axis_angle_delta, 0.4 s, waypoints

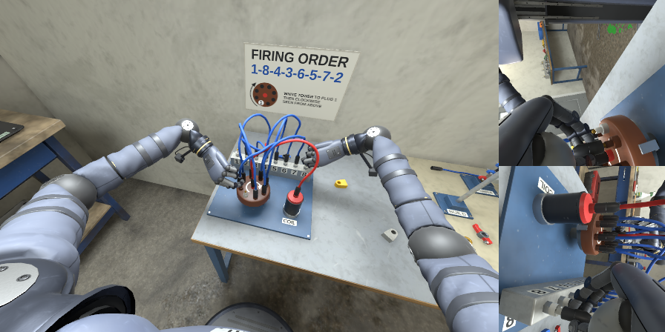R 662 -75 128, 54 47 -70, -70 71 -6, 10, tips 13 31 124, 24 56 125, 6 56 125, -10 42 56, -22 42 51. L 490 147 147, 30 -71 -64, 92 38 1, 10, tips 13 -31 124, 24 -56 126, 6 -56 125, -10 -43 55, -22 -42 51. Base. Camera 125 19 638, 65 16 -74, 24 -97 0

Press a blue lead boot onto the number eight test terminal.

right position: 0.1 0.0 -0.2; rotation: 0.08 0.97 -0.21 0.3; gripper: 0.0; thumb: 0.4 1.9 -0.6; index: -0.2 -0.8 -0.3; middle: 0.0 -0.8 -0.4; ring: 0.0 0.0 0.0; little: 0.0 0.0 0.0
left position: 0.1 0.0 1.3; rotation: 0.34 0.88 -0.32 0.3; gripper: 0.0; thumb: 0.4 -1.8 -0.6; index: -0.2 0.9 -0.3; middle: 0.0 1.0 -0.5; ring: 0.0 0.0 0.0; little: 0.1 0.1 0.1
base: 0.0 0.0 0.0
